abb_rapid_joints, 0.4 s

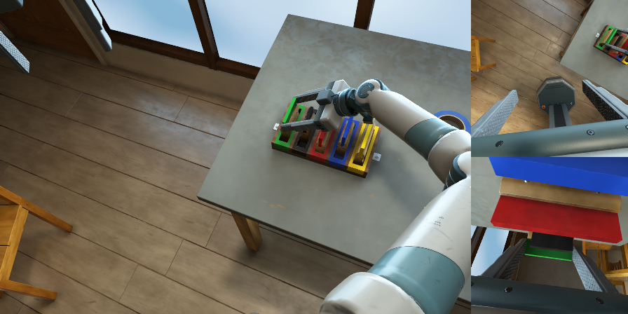R joints 47 57 -71 69 132 -38 -80, 695 -390 910, 46 63 -62, -81 59 0, 89. L joints 131 11 -111 78 -49 89 -121, 600 10 1411, 0 0 -100, 0 -100 0, 128. Torso joints 872. Camera 112 -230 1837, 47 3 -88, -21 -97 -14
T_ROB_R: MoveAbsJ [47.2,57.0,-70.6,69.3,132.2,-38.4,-80.3], vmax, fine, tool0;
T_ROB_R: g_MoveTo 89.4;
T_ROB_L: MoveAbsJ [130.9,10.8,-111.0,78.2,-48.7,88.7,-120.8], vmax, fine, tool0;
T_ROB_L: g_MoveTo 128.0;
Set_torso [872.2];

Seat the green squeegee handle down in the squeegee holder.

T_ROB_R: MoveAbsJ [47.2,56.8,-70.6,69.1,132.2,-38.5,-80.4], vmax, fine, tool0;
T_ROB_R: g_MoveTo 117.5;
